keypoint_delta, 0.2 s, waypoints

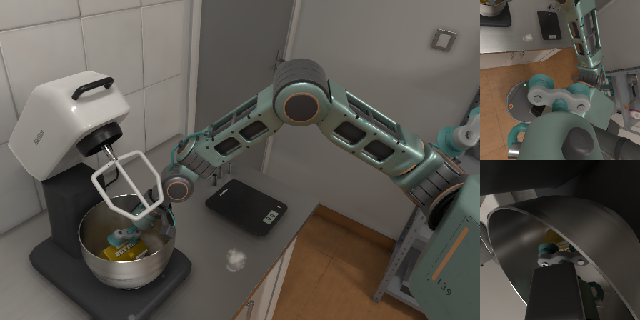R -190 657 577, -60 76 -24, 53 61 59, 40. L 266 170 338, -8 73 68, 81 -35 47, 40. Camera 785, 7 57 82, 99 -12 0

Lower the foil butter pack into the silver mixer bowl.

R501501501499498499499499498 L500500500
